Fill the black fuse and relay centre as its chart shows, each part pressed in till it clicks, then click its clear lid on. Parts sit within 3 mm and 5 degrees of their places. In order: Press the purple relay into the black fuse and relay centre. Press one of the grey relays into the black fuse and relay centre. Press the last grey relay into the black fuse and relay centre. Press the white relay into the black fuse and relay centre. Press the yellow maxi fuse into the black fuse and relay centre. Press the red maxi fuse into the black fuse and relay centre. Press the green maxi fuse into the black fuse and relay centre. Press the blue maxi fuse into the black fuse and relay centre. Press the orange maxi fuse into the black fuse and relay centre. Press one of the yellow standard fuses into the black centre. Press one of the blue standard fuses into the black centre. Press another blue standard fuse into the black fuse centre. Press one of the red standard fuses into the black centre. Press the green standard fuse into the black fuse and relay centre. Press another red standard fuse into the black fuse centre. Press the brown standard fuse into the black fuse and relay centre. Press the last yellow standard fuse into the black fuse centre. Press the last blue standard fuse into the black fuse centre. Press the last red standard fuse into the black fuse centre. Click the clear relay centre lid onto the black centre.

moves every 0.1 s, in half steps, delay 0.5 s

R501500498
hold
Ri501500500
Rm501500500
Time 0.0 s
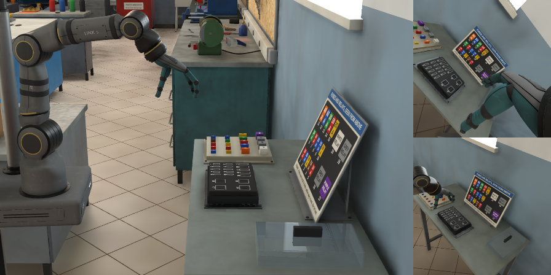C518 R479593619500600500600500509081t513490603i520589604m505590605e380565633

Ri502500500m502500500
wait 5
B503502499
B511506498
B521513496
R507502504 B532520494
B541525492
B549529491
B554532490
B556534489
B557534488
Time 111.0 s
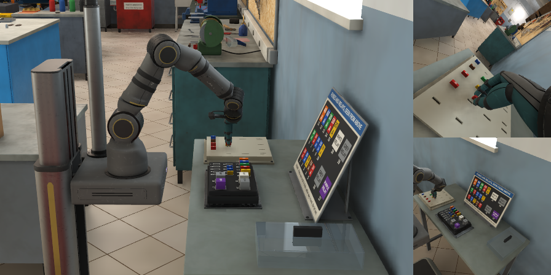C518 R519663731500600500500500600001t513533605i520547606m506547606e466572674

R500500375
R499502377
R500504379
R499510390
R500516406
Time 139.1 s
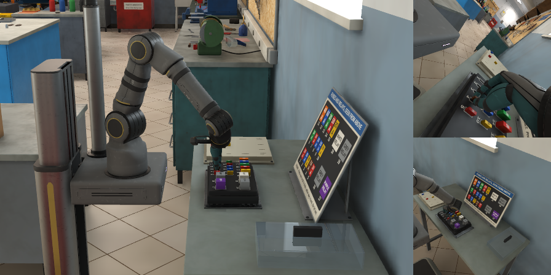C518 R508663665501600506506494600000t513533604i519544606m505546605e455568661

R500512500
hold
hold
R500508500t502510497i497494498m499496499
R500504500t500501500i500501500m500499500
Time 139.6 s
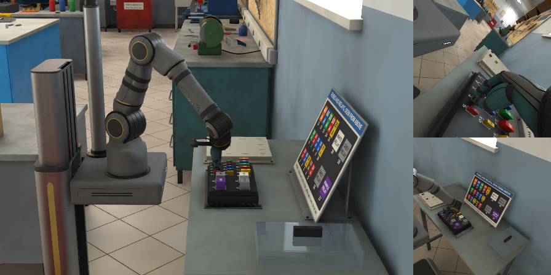C518 R508665665501600507506493600000t513533604i522544605m506546605e456569660

R500502500t500499500m500501500
R500500500t500499500i501502500m500502500
R500494500t500498500i500502500m500503500
R502486501t500498500i500503500m500503500
R504474511497500501500t500497500i500503500m500503500
R505464527497498501500
R507468562i500502500
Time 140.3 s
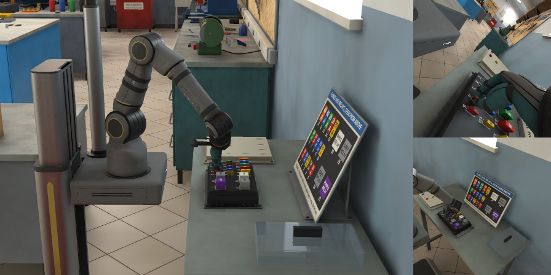C518 R508665665501600507506493600002t513531604i522545606m506546605e456569660

R514480594i499504500m500502500
R517492618498498499500t500498500i499505500m500503500
R519498628i499504500
R517498631498496499500i499502500
R517500631
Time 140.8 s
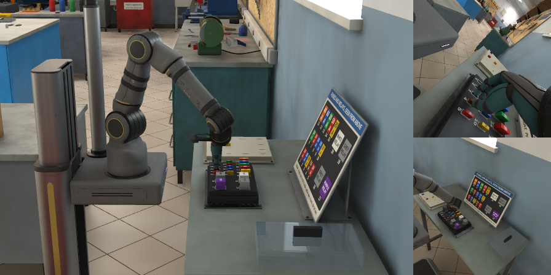C518 R508660667500600505506495600010t513527604i522549606m506550605e452567663

R519500632500498500500
R520500631498498499500
R519498632
R519500632498498499500
R519502632
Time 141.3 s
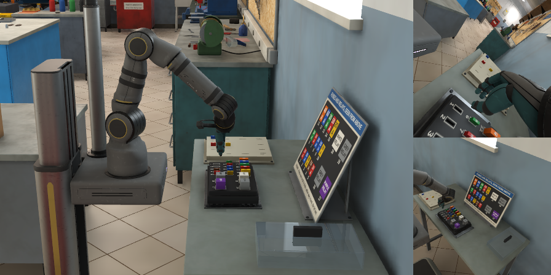C518 R512658691500600504504496600015t513526604i521554606m506553605e451566668

R519508628500498500500
R516526611500498500500
R514544585
R508552551498498499500
R505548522
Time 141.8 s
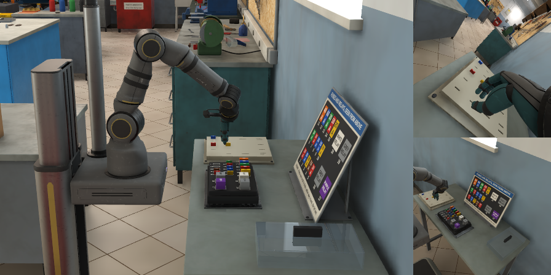C518 R516658720500600502502498600016t513525604i520554606m506553605e457568672

R502530505
R501514498
hold
hold
hold
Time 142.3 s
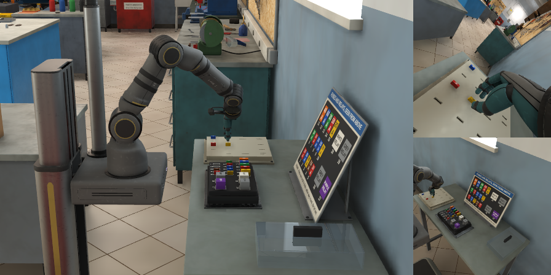C518 R519665742499600500500500600016t513525604i520554606m506553605e469574678

hold
hold
R502498496
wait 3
R501502498t500503500i500496500m500497500
Rt500505500i500494500m500495500
Ri500494500
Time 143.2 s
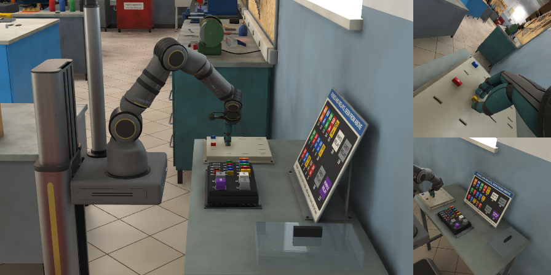C518 R519669743500600500500500600016t513525604i520554606m506553605e471576679

Rt500505500i500494500m500495500
Rt500504500i500494500m500495500
Rt500504500i500494499m500495500
R501484498t500501500i499497499m499499500
R498466495t501506497i499497498m499498498
R497444479t501512496i498495498m499497498
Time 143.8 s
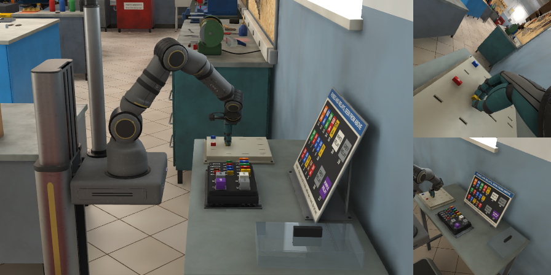C518 R519669742500600500500500600008t513529604i520549606m506549605e472576679

R494434454t502514495m500495497
R489444419t501512496i498494498
R485460392i498493497m500494497
R481480377
R482492370
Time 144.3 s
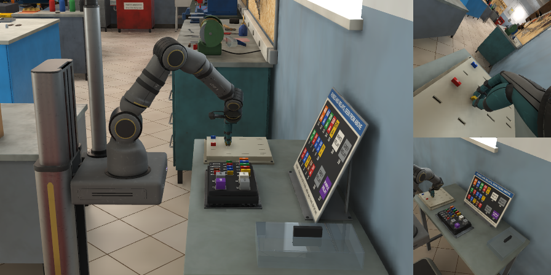C518 R519667742500600500500500600003t513530605i520545606m505546606e470575678

R481498368
R481500368
R481500368
R481502368
R481502368
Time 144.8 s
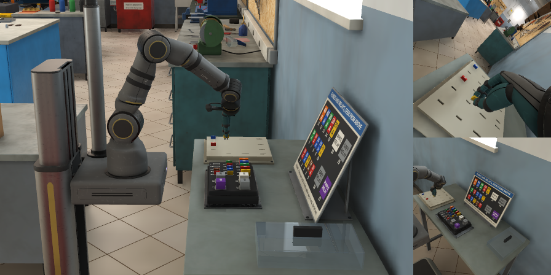C518 R517656725500600500500500600001t513532604i520545606m506546605e458569673

R482504370
R484510380
R485516396
R490526426
R493530456
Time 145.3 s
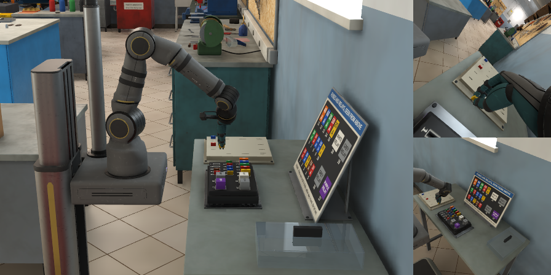C518 R512656697500600501500499600001t513532604i520545605m506546605e450566669

R498524481
hold
hold
hold
hold
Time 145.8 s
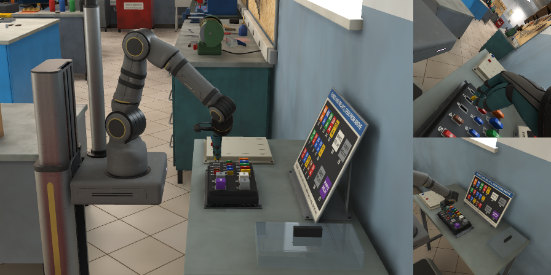C518 R508658673500600501500499600001t513532604i520545605m506546605e450567665

hold
R502502496505506498500
R503502495512514499500
R503506495512514499500
R502510496
R501510498
R502508501
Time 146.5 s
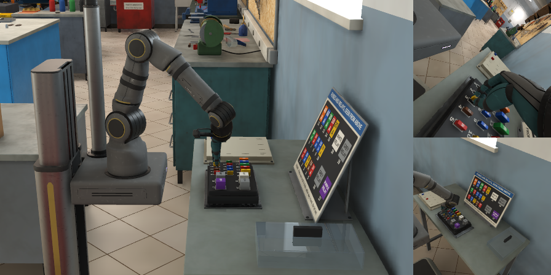C518 R508661670500600500500500600001t513532604i520545605m506546605e452567664

hold
hold
hold
R501506498t503517493i498492497m498492496
R501508498t503519492i498491497m498491496
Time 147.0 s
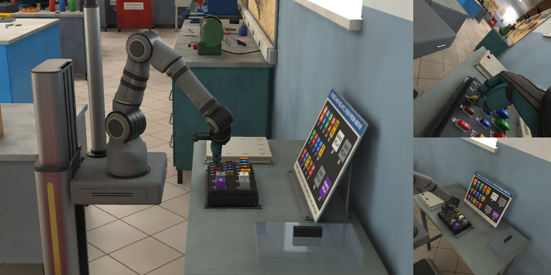C518 R508663670501600506507494600000t513532604i520545605m506546605e453568663

R501512498i498490496m499491495
R500514500
R500518500
R500518500m499491496
R501518498
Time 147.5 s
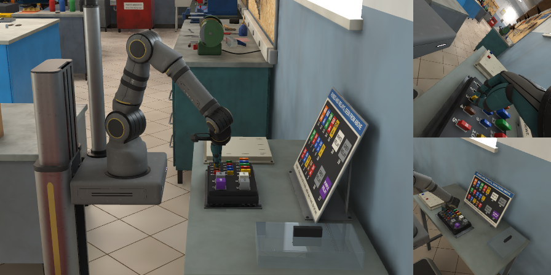C518 R508663670501600506507494600000t513533604i520545605m505546605e454568662

hold
hold
R501506498t502514494i497493497m499493497
R501502498t501505498i499498499m500498499
Rt500499500i500501500m500501500
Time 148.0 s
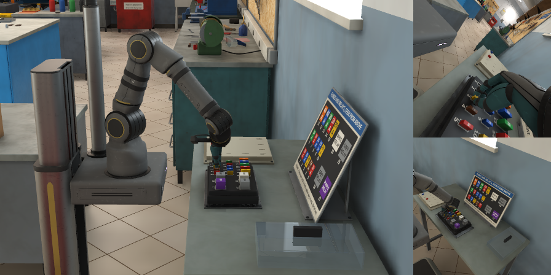C518 R508664670501600506507494600000t513533604i521544605m506546604e454568662

R500500500t500499500m500501500
R500494500t500498500i500501500m500502500
R501486503t500498500i500502500m500502500
R501472512500498500500t500496500i500504500m500504500
R499464529498498499500t500497500m500502500
R499470564t500498500i500504500
R496482598497498501500t500498500i500504500m500502500
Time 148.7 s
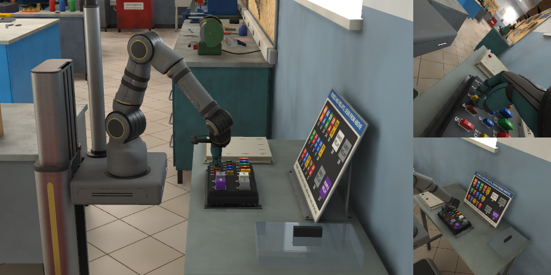C518 R508664670501600506507494600003t513531604i521546606m506548605e454568662

R497492622t500498500m500503500
R495496631500496500500i499502499
R496498634500498500500
R495500636500498500500i499501500m499501500
R495500636500498500500
